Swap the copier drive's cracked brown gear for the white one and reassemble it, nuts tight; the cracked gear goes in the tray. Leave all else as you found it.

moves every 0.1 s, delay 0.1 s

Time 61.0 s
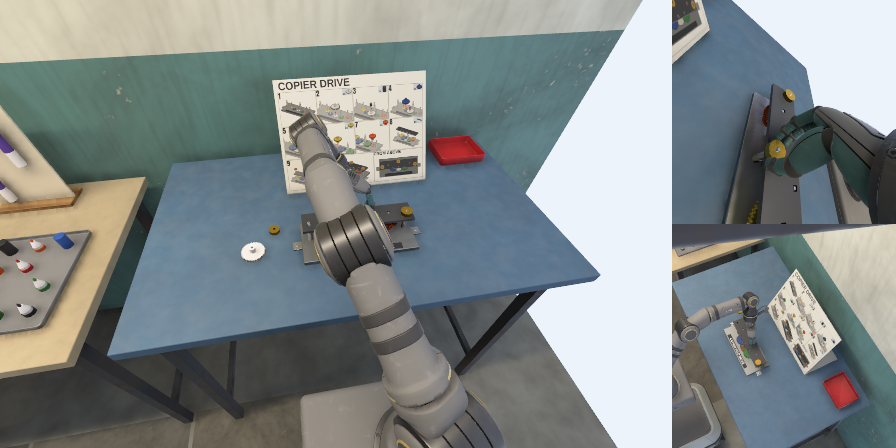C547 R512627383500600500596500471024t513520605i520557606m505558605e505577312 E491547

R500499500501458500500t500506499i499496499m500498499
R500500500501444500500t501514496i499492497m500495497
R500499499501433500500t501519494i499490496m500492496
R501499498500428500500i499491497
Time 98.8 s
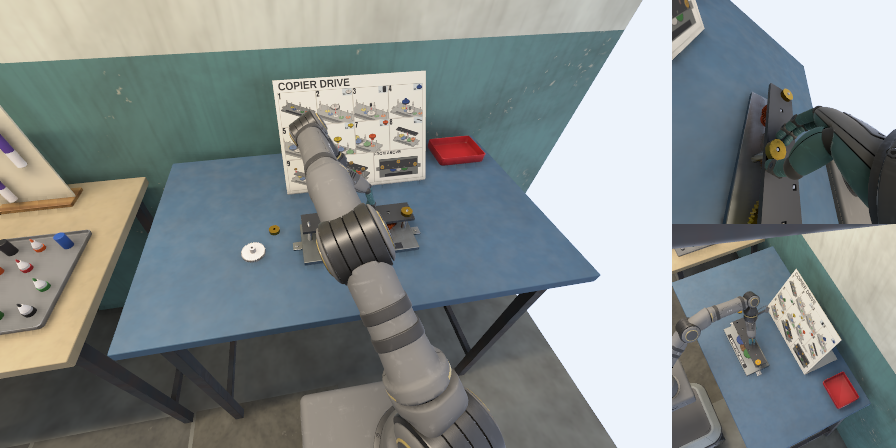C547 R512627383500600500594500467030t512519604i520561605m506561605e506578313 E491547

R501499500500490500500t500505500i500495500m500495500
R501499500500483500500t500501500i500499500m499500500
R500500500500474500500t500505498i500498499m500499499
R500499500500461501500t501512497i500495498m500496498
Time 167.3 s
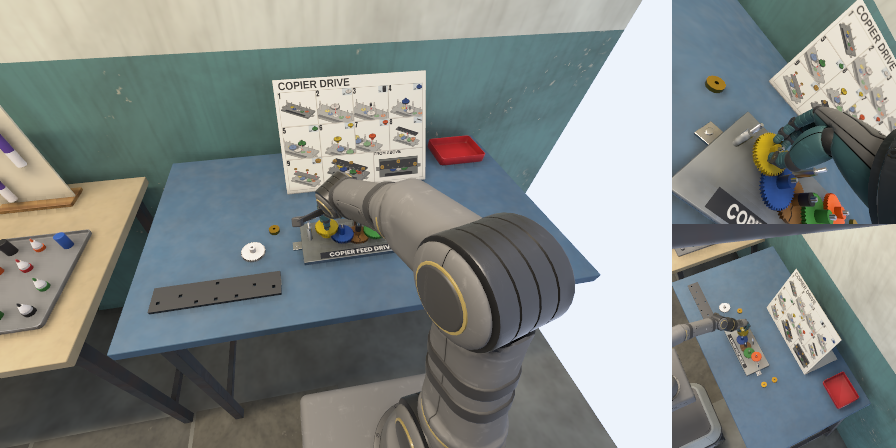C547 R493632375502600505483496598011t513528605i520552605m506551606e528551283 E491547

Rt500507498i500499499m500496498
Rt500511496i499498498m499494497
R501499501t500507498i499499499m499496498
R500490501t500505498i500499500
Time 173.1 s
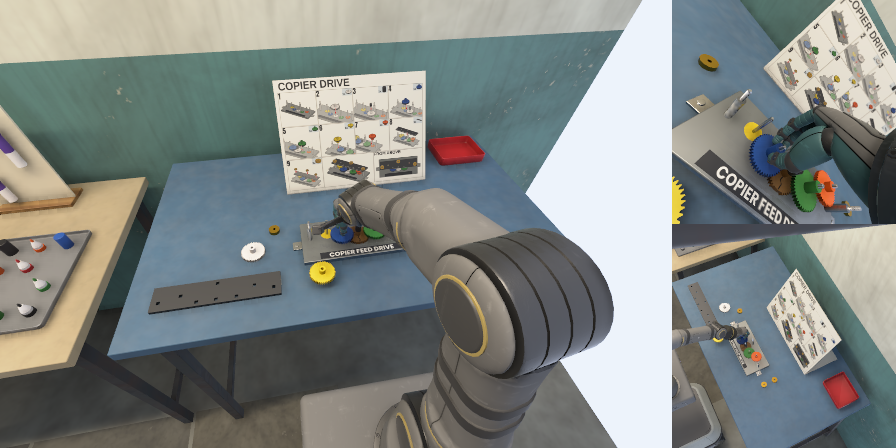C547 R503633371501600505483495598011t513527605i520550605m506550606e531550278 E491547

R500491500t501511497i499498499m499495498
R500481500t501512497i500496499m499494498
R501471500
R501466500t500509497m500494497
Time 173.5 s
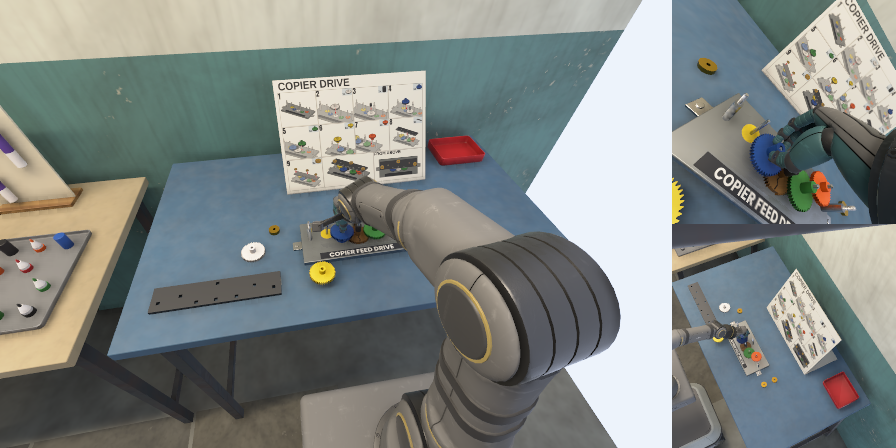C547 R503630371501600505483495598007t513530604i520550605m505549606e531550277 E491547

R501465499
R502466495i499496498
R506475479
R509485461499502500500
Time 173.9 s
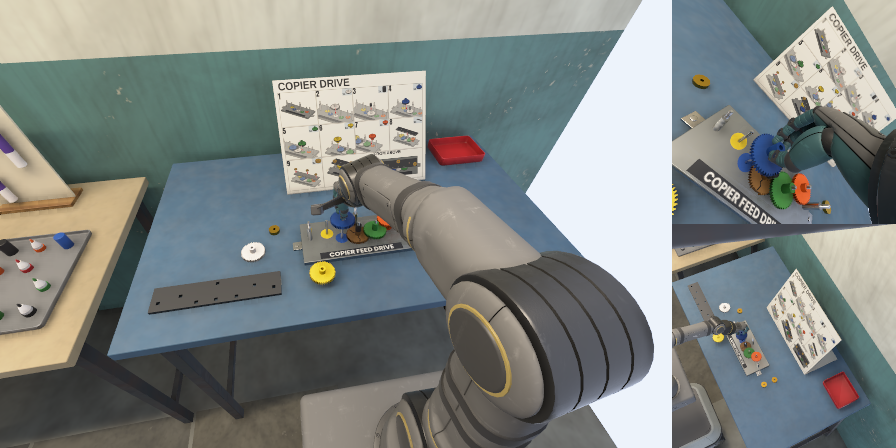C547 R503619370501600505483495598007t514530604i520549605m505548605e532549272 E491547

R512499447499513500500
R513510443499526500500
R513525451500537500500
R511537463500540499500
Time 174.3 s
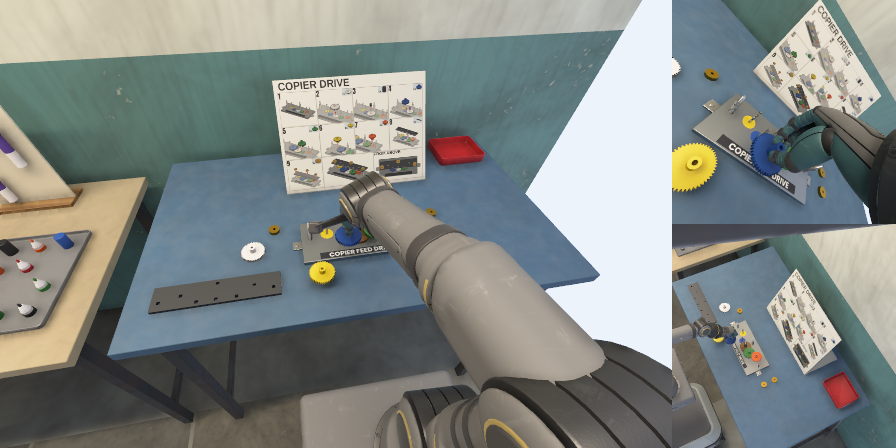C547 R507618354502600505499496600007t514530604i520549604m505548605e533550256 E491547

R507544479500532499500t498509497m500495498
R503544491499521500500
R501535498
R500524500
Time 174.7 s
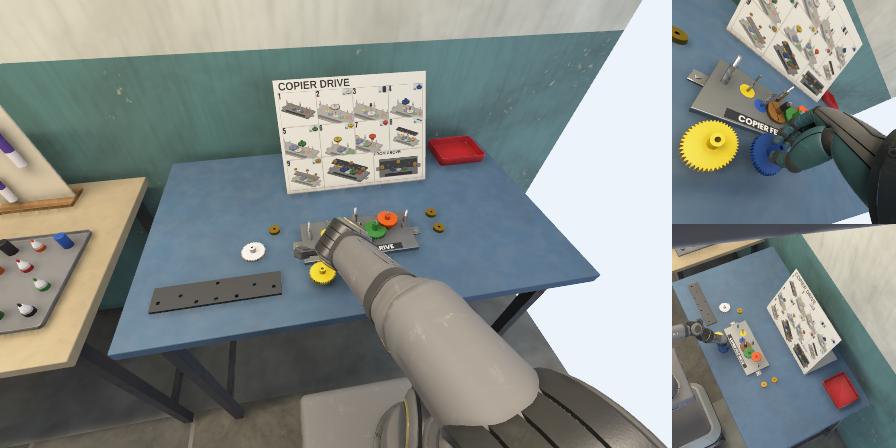C547 R509632346504600504533495594007t513530604i520549604m505549605e526551252 E491547

hold
R500505500500500500500
hold
hold
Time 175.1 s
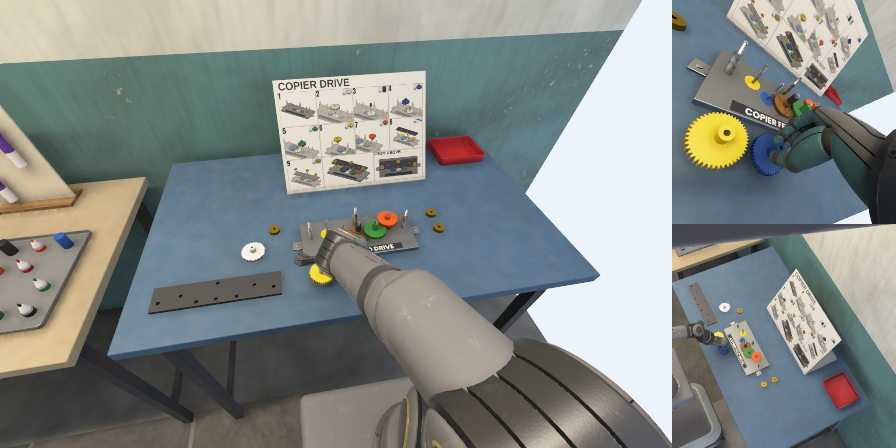C547 R509636346504600503535496594007t513530604i520549604m505549605e525551256 E491547

hold
hold
hold
R501500502
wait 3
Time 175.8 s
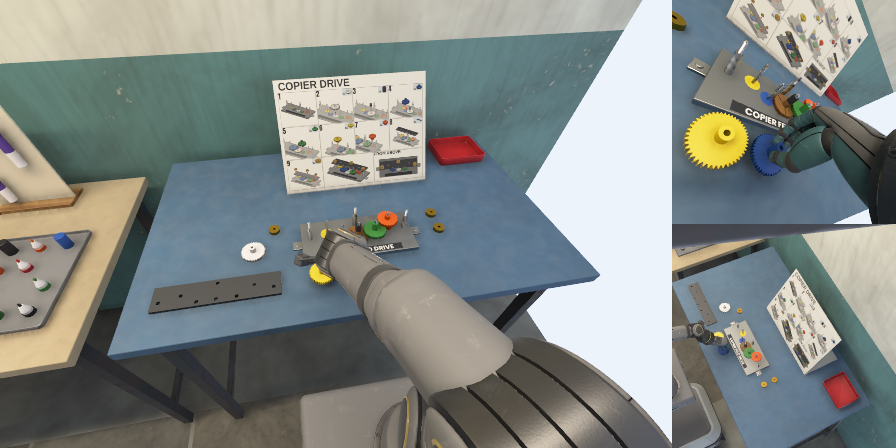C547 R509636346504600503535496594007t513530604i520549604m505549605e525551257 E491547

hold
R500500501500498500500t499504499i500498500m500497499
R500500501500496500500t500499500i500499500m500499500
Ri500501500m500501500
Rt500499500i500502500m500502500
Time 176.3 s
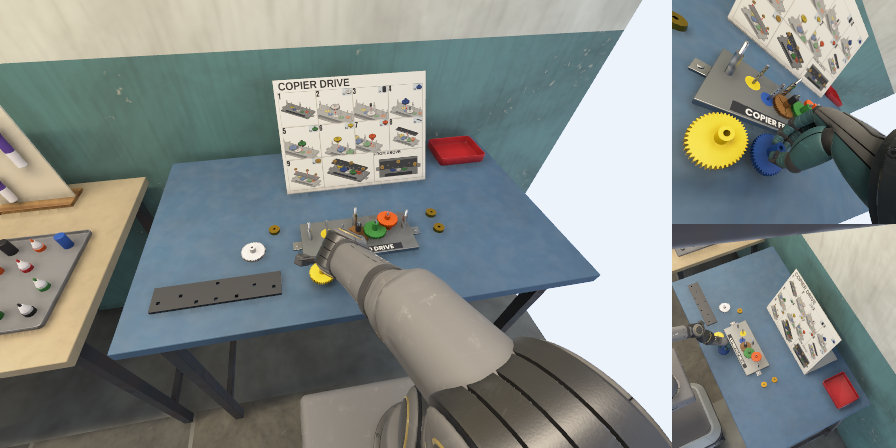C547 R509636347504600503533496594008t513529604i520549605m505549606e525551256 E491547

Rt500499500i500503500m500503500
R501497501t500498500i500503500m500503500
R501489501500499500500t500491500i500509500m500510500
R502480503500498500500t500490500i500510501m500511500
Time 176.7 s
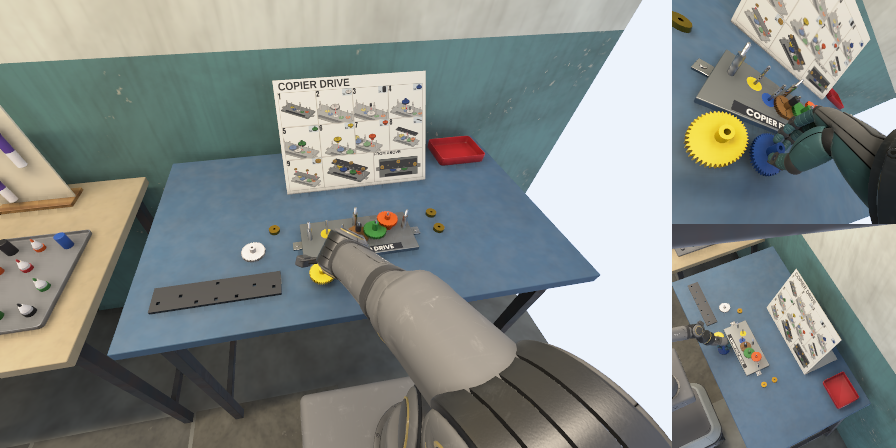C547 R509636347504600503531496595014t513526604i520553605m505552606e525551256 E491547

R509473513500493500500
R517471526500489500500m500504500
R526477540500484500500
R531485548500481500500
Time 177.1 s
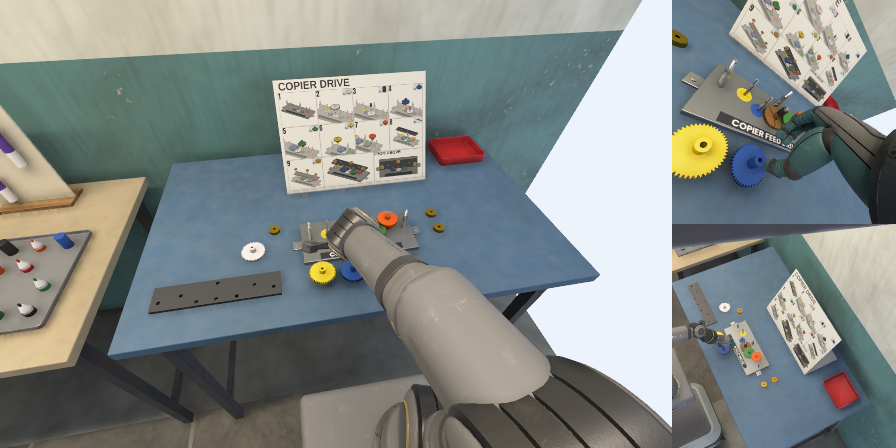C547 R512628351503600504524496597032t513517604i520562606m505562606e527551254 E491547

R534494552500478500500
R535498553500478500500
R535500552501479500500
R533499549502482499500
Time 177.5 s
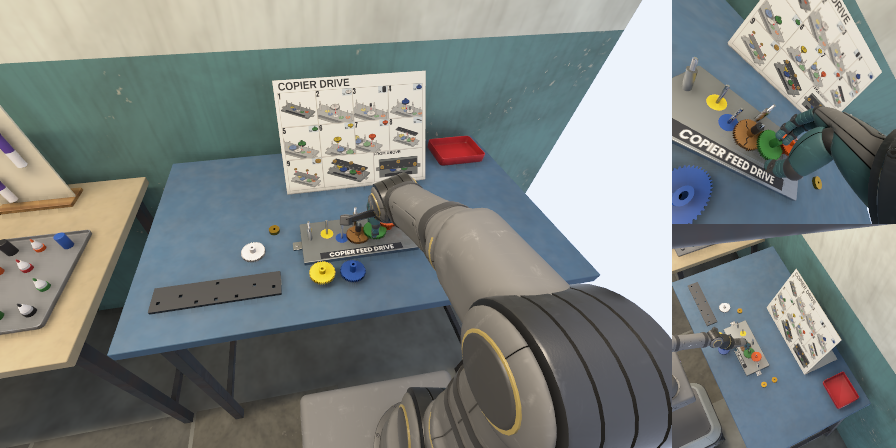C547 R522625368501600503500497600033t513517604i520562606m505562606e532549266 E491547

R527500540502486499500
R520500530501490499500
R512500518
hold
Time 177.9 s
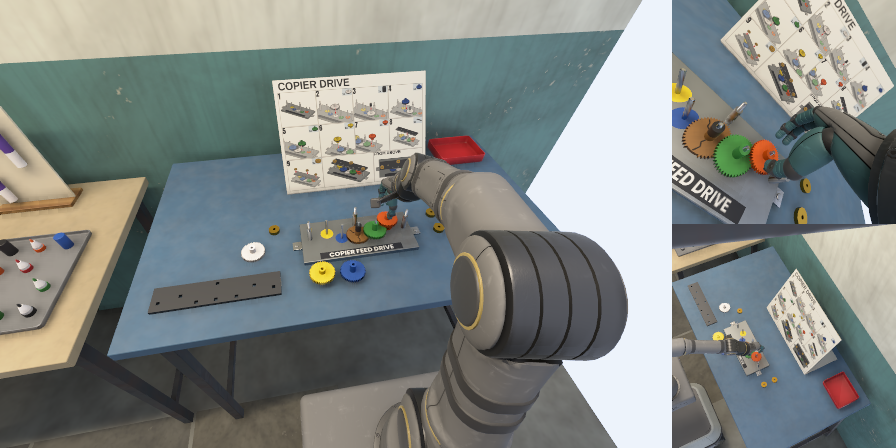C547 R531625380502600504485496599033t513517604i520562606m505562606e534550279 E491547

hold
hold
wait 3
R499500499
hold
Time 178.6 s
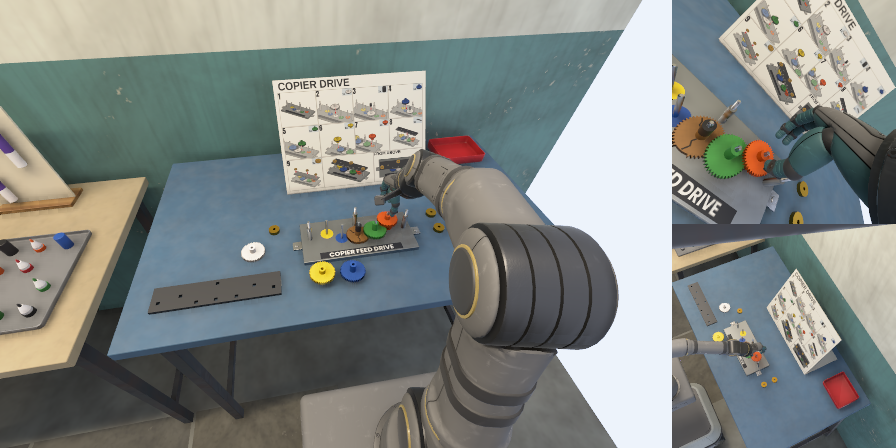C547 R532625382502600505484496599033t513517604i520562606m505562606e534551281 E491547

hold
hold
hold
R501507501t500505500i500494500m500494500
R501515501
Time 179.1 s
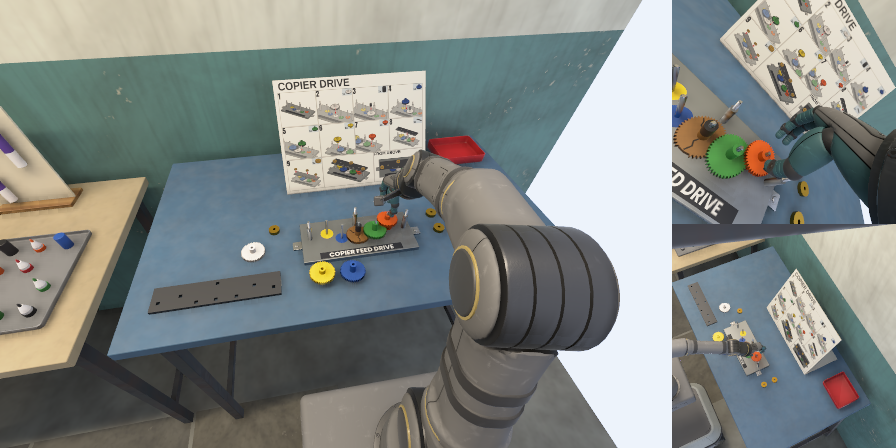C547 R531625381502600505484496599033t513517604i520562606m505562606e534551281 E491547

R501520501i500493499
R501519500t500504500i500493499m500494499
R500514500t500503500i500494500m500494500
R500508500t500504500
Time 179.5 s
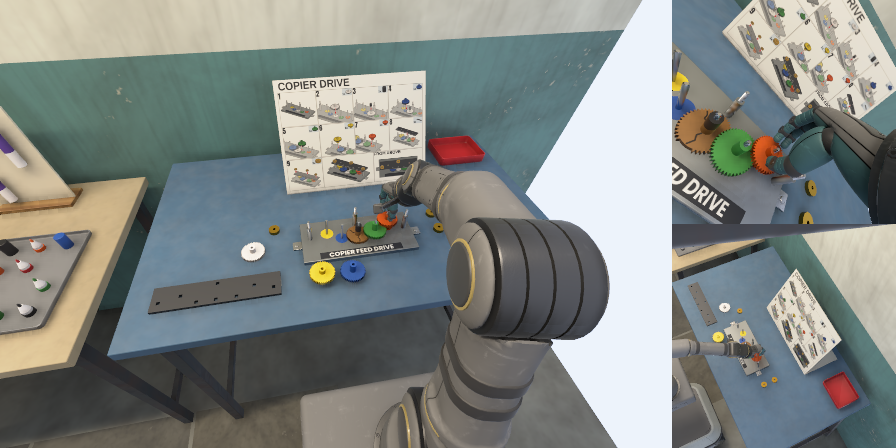C547 R532631382502600505484496599019t513522604i520553605m505555605e534551283 E491547

Rt500504500i500496500m500495500
R500501500500499500500t500504500i500496500m500495500
Rt500504500
Rt500504500i499500500m500500499
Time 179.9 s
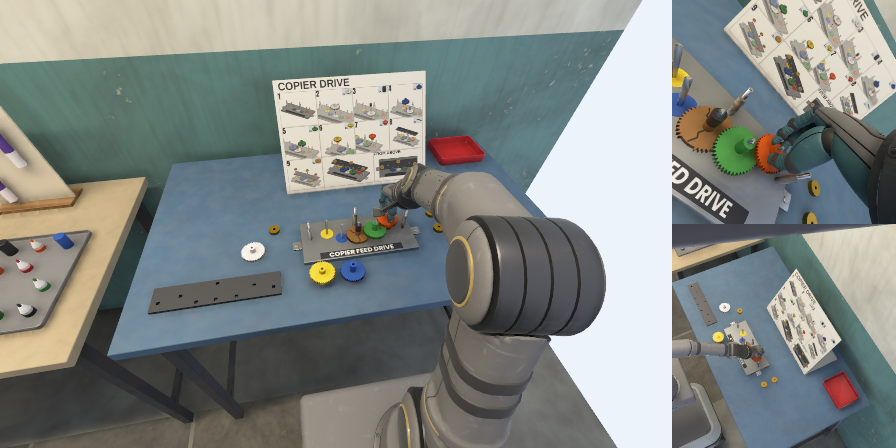C547 R532632382502600505483495598010t513526604i521549606m505550606e534552284 E491547

R500500500500500500500t500502499i499498499m500497498
R500499500t500506498i499496498m500495498
R500490500t501509497i499493498m500493498
R501479500t501510497
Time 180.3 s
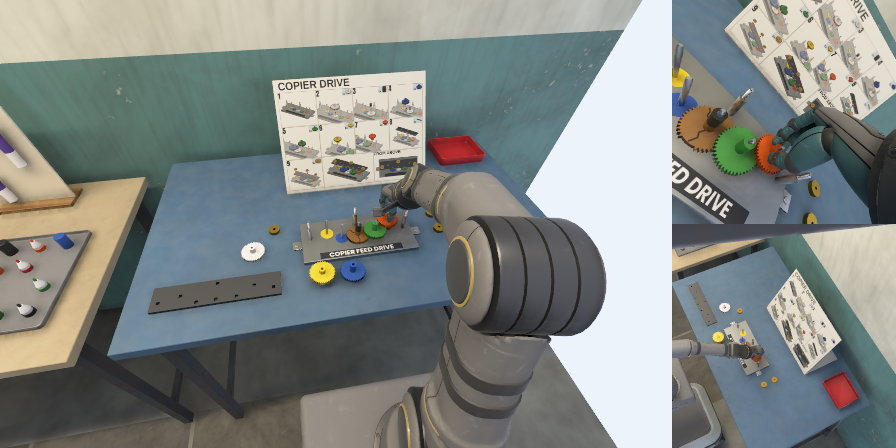C547 R531632382502600505483495598009t513528604i520548605m506549606e534552284 E491547

R501469500t500508498i499495499
R501463500t500506499i499497499m499495498
R501462498
R503462493t500507498
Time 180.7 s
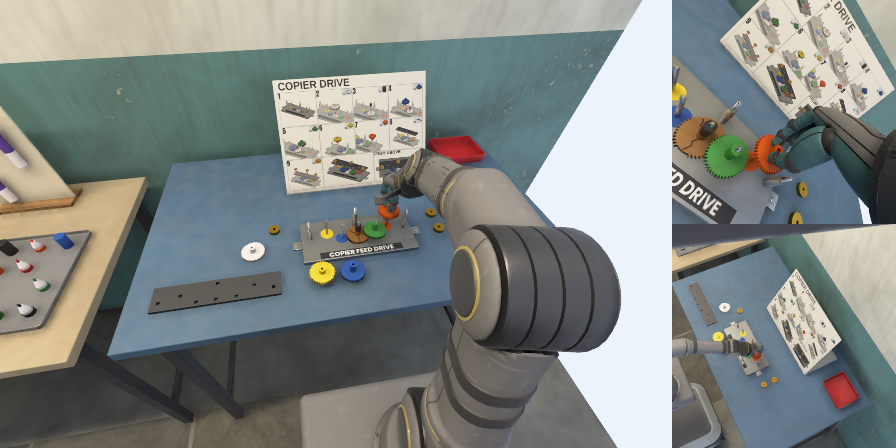C547 R532623382502600505483495598008t513527605i520547605m505549606e534551281 E491547

R510471476m500496498
R518482457t500508497
R525497442t500509497i499496499m500495498
R527508437t500508498i499497499
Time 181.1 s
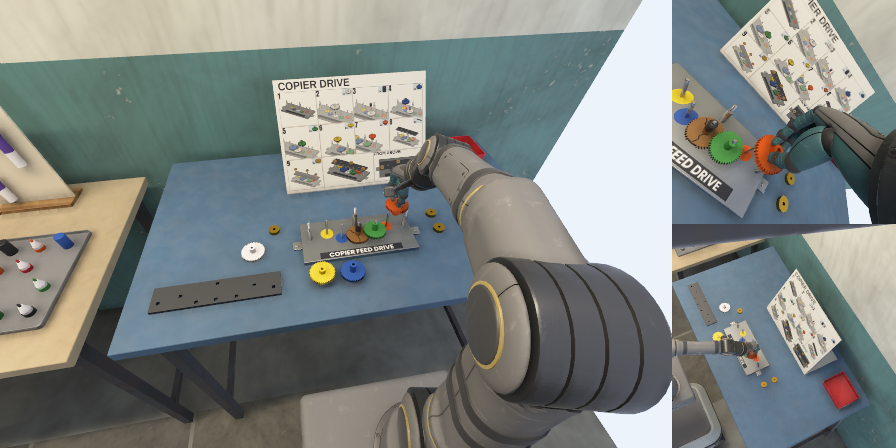C547 R535614373502600505483495598008t513528604i520547605m505549606e534549272 E491547

R524525442t500509497i499496498m500495497
R519539452t500510497m500494497
R513549470
R506550486
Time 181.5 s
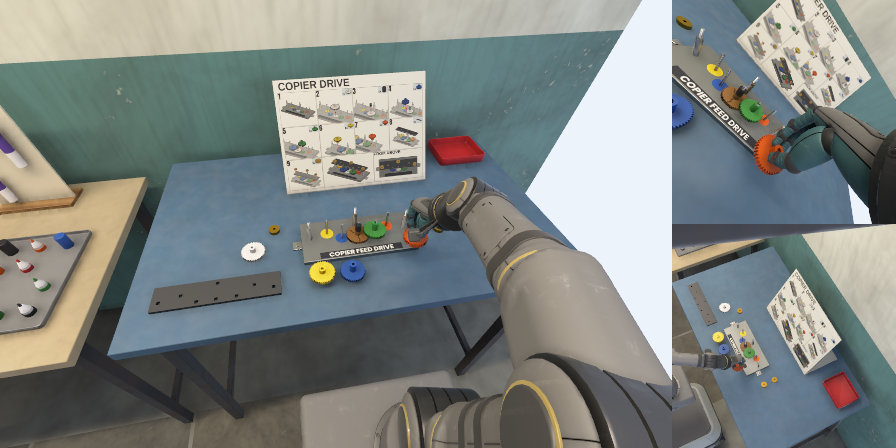C547 R542622355502600506483495598008t513528604i520547605m506548605e535550255 E491547

R503541496t500508497i500497499m499495498
R501528500t500506498i500498500m499496498
R501515500
hold
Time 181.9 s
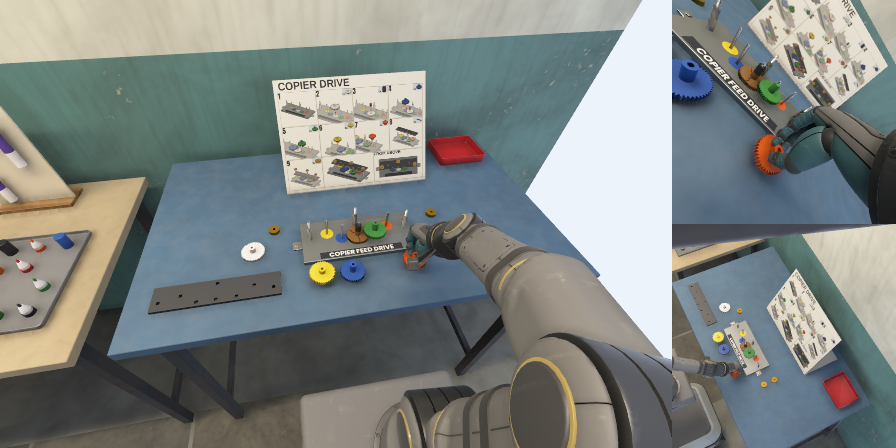C547 R543635352502600505483495598008t513528604i520547605m505549605e537550258 E491547

hold
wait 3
R500500501500502500500t500503499i500499499m500498499
R500500501500504500500t500501500i500499500m500499500
Rt500499500i500501500m500501500
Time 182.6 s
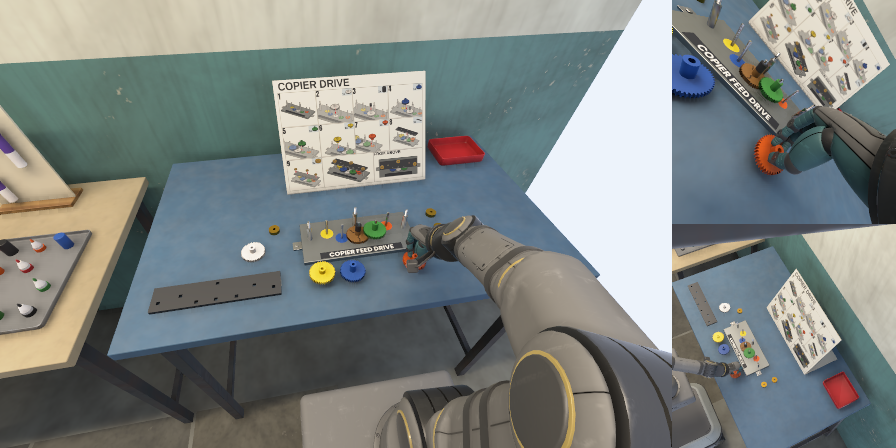C547 R543635352502600505483495598008t513527604i520547605m505549605e537550259 E491547

Rt500498500i500502500m500502500
R500499501t500498500i500503500m500503500
R500497501t500497500i500504500m500503500
R500489501t500492500i500511500m500509500
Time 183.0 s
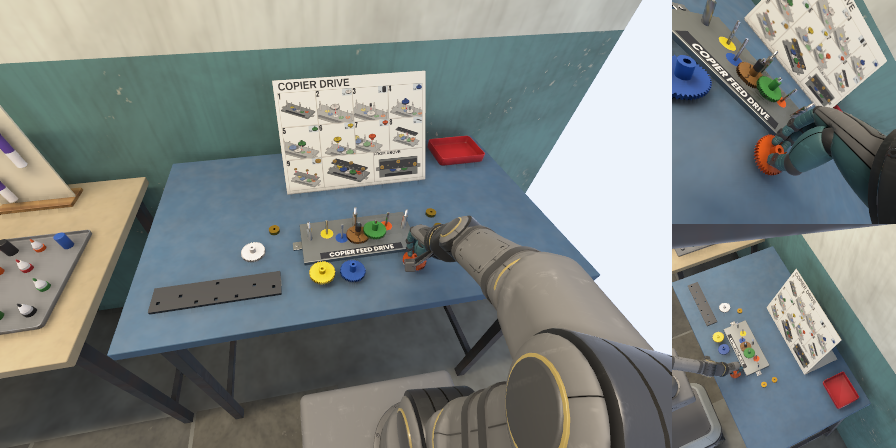C547 R543635352502600505487495599012t513525604i520549605m505551605e537550258 E491547

R498481502t500491500i500512500m500510500
R491474511500499500500t500494500
R481473522
R471479534500498500500
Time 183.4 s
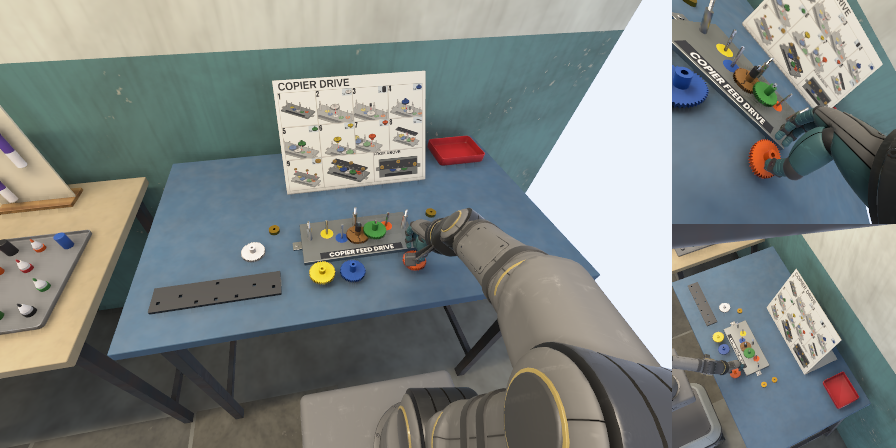C547 R543632352502600505486495599029t513518604i520559605m505559605e535550256 E491547

R464488541
R462495543500498501500
R463498541
R470499534500498501500
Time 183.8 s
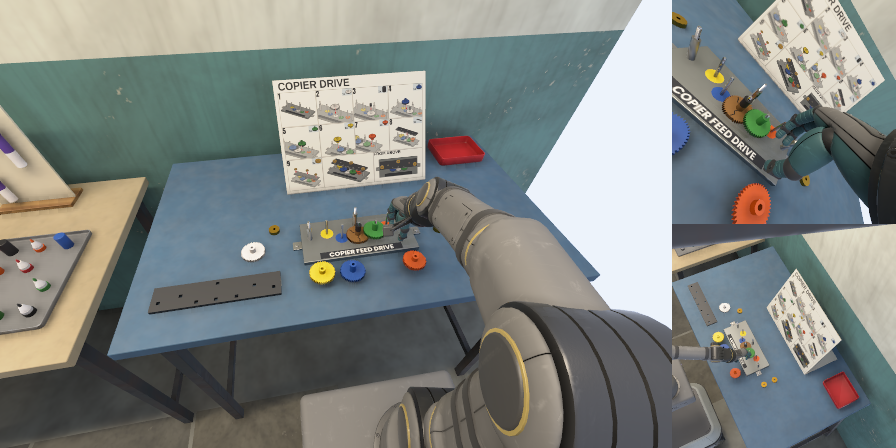C547 R534625363502600505485496599033t513517604i520562605m505562605e534549265 E491547

R477500526
R487500515
hold
hold
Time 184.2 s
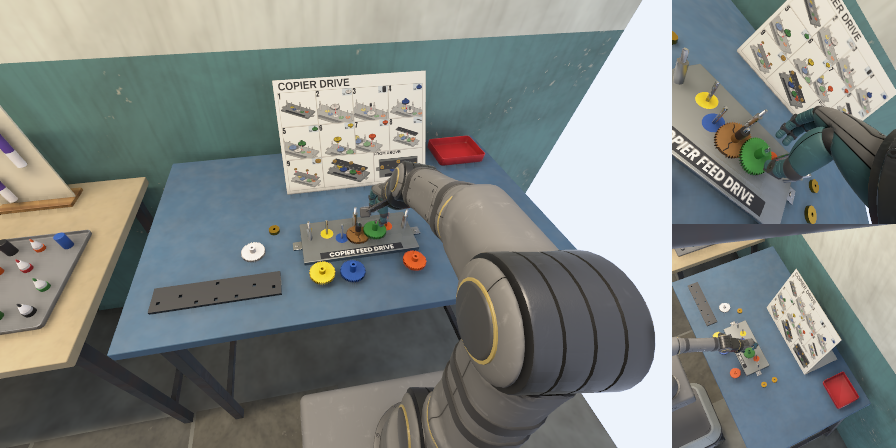C547 R524625374502600504483496598033t513517604i520562605m505562605e533550274 E491547

hold
R501509501t500503500i500497500m500497500
R501517501t500505500i500495500m500495500
R501523501i500495500m500495500
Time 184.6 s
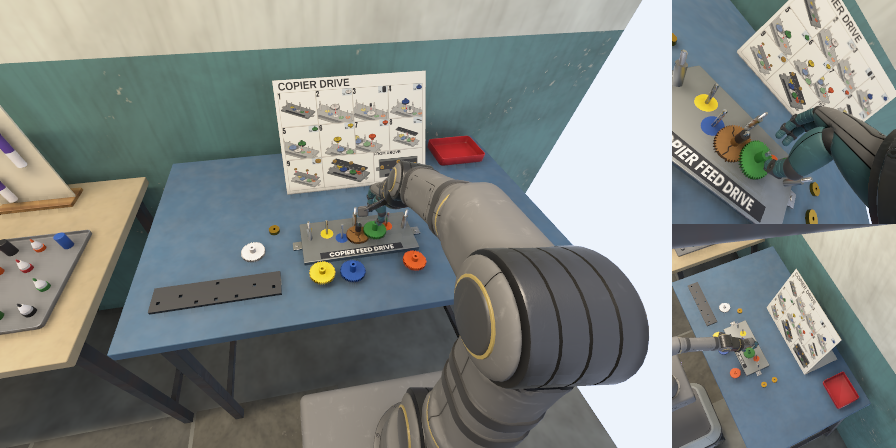C547 R523626375501600505483496598030t513518604i520561605m505560605e533550275 E491547

R500521500t500504500i500495500m500495500
R500515500t500504500i500495500m500495500
R500509500i500495500m500495500
Rt500504500i500495500m500495500
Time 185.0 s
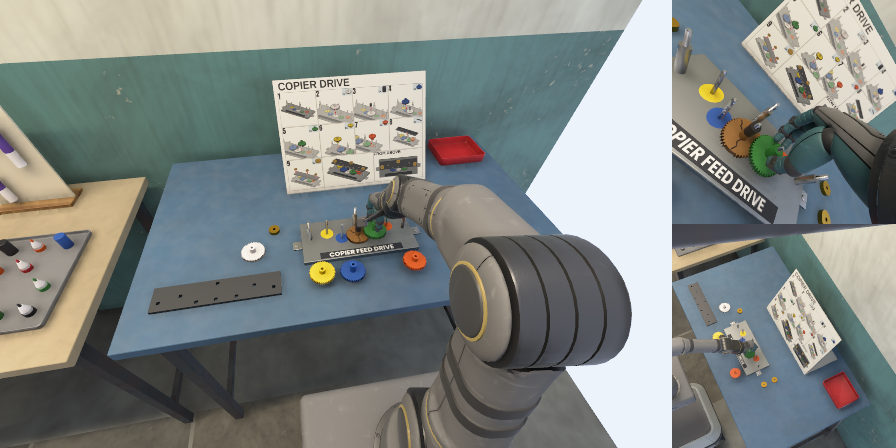C547 R523633375501600505483496598019t513523604i520554605m505554606e533550278 E491547

Rt500504500i500495500m500495500
Rt500504500i499495500m500495500
Rt500504500m500499500
Rt500501500i500499500m500498499
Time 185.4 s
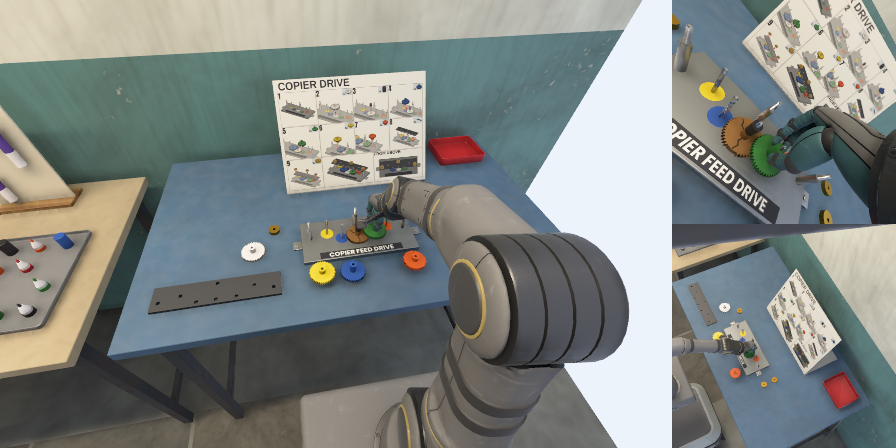C547 R523633375501600505483495598010t513527605i520549606m505550606e533550278 E491547

R501499500t500504499i500497499m500497498
R501491500t500508497i499496498m500494497
R501481500t500507498m500495498
R500471500
R500467500
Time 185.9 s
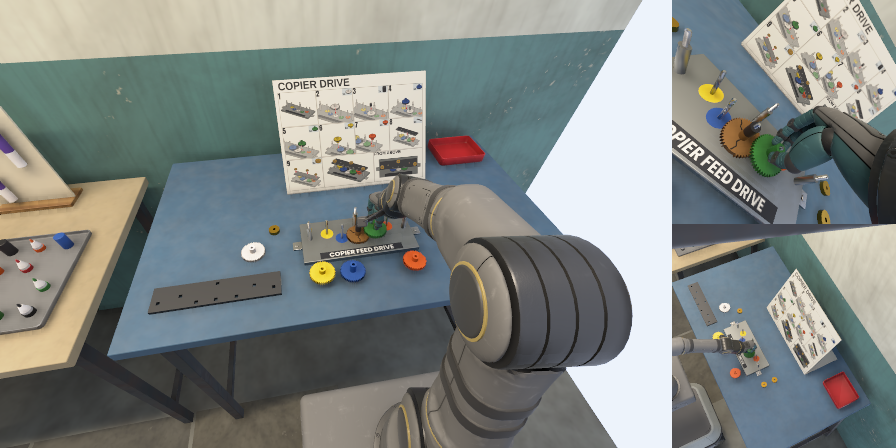C547 R523631375501600505483496598008t513528604i520548605m505549605e533550277 E491547

R500465499500500499500
R501466494
R503474478t500507498
R505485460500498500500t500509497i499496499m500495498
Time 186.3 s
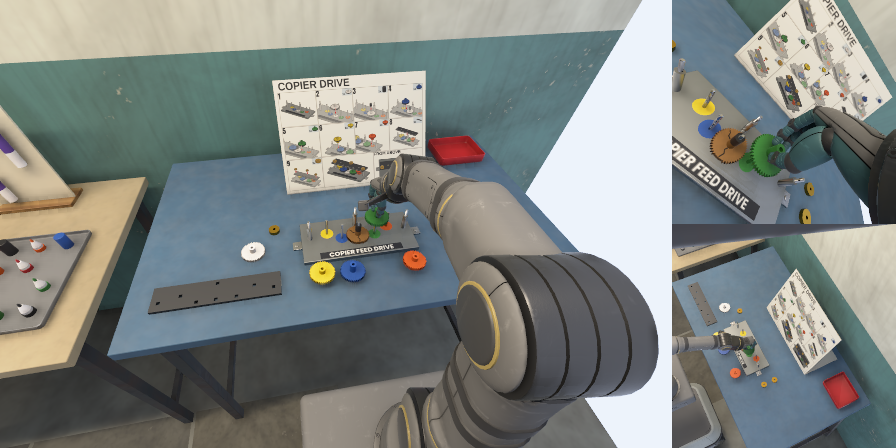C547 R523620374502600505483495598008t513528604i520548605m505549605e533549272 E491547

R507499446500487500500t500508498
R507510442500475500500t500507498i500497499m500496498
R506525450499463500500t500508498i500496499m500495498
R505537462500460501500t500509497
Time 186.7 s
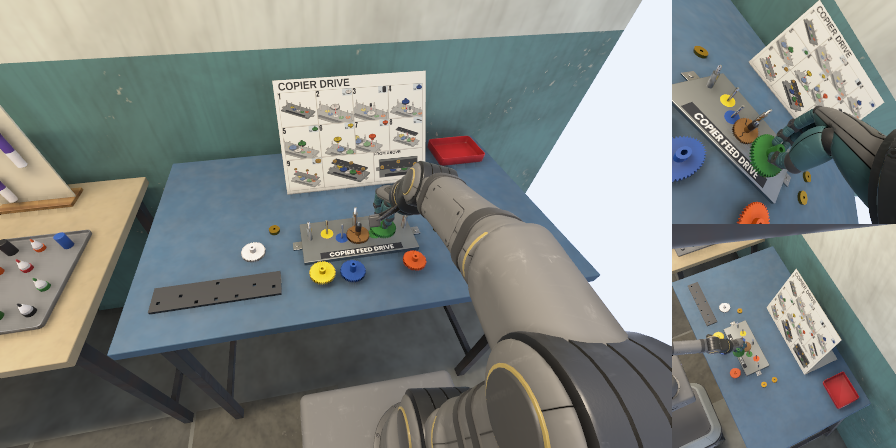C547 R525617359502600506472495596008t513528604i520548605m505549605e535550258 E491547

R503545478499468501500t500510497
R502545490500480500500
R501535498500490499500t500506498i499498499
R501524500500496499500
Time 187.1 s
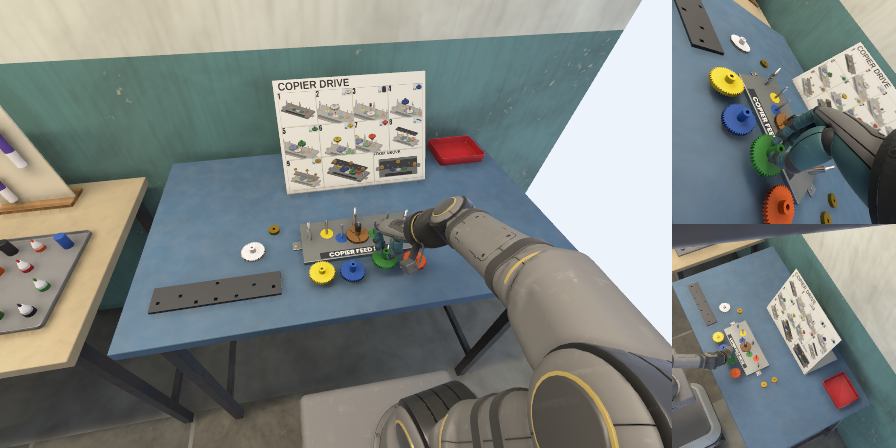C547 R526630349499600505439495579008t513528604i520547605m506549606e540550258 E491547

R501512501
Rm499496498
R500501501
hold
